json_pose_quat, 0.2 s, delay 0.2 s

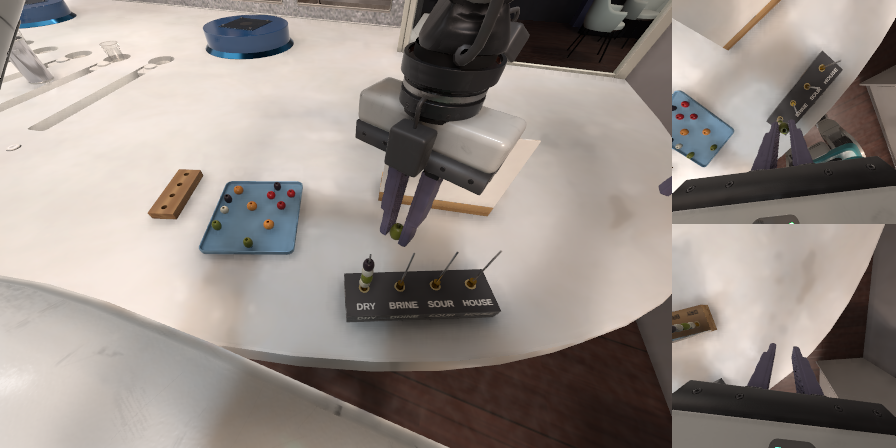R 599 -396 177, 0 0 -100, -24 -97 0, 30. L 362 18 185, -1 0 -100, -37 -93 0, 18. Base. Head 20 51. Camera 142 26 444, 60 22 -77, 34 -94 0
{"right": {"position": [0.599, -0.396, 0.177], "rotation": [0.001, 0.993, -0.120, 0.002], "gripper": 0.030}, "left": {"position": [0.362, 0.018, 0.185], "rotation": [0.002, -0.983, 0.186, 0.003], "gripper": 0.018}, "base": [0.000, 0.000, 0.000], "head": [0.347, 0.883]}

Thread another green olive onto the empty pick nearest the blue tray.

{"right": {"position": [0.599, -0.395, 0.177]}, "left": {"position": [0.363, -0.015, 0.188], "rotation": [-0.003, -0.981, 0.192, 0.002], "gripper": 0.012}}
